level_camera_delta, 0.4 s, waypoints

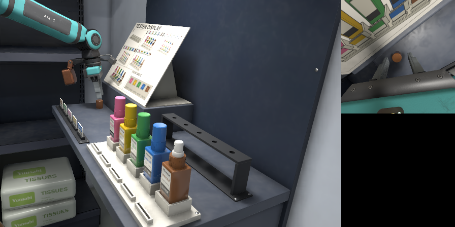R -276 302 1126, 21 98 2, 13 0 -99, 52. Camera 1165, 3 31 95, 100 -9 0

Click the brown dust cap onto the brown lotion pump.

R498504504501499500500
